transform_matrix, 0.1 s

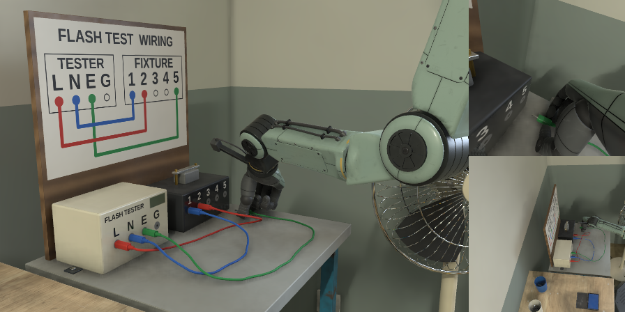R 658 121 878, 22 20 -95, 70 -71 0, 8, tips 23 37 129, 23 76 131, 8 52 89, -14 48 80. Base. Camera -323 498 1234, 93 -32 -20, -33 -94 0
matrix: 0.681 0.700 0.215 0.658 0.669 -0.714 0.205 0.121 0.297 0.005 -0.955 0.878; gripper: 0.008; thumb: 0.023 0.037 0.129; index: 0.023 0.076 0.131; middle: 0.008 0.052 0.089; ring: -0.014 0.048 0.080
base: 0.000 0.000 0.000

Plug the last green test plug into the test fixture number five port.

matrix: 0.681 0.700 0.216 0.657 0.669 -0.714 0.205 0.121 0.298 0.005 -0.955 0.879; gripper: 0.005; thumb: 0.022 0.039 0.129; index: 0.024 0.072 0.131; ring: -0.013 0.048 0.080
